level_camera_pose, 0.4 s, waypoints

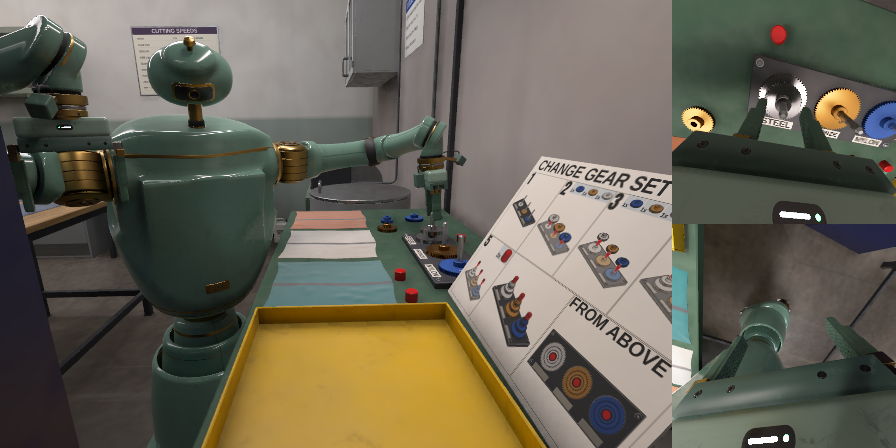R -401 102 556, 0 100 0, -81 0 -58, 110. L 260 231 954, 10 99 1, 4 0 -100, 46. Base. Camera 322, 0 26 97, 100 1 0
R400526389500600500419500442110 L565558488510599501504500400046 B500500500

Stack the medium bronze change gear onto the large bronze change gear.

L558548499510599502513501401046
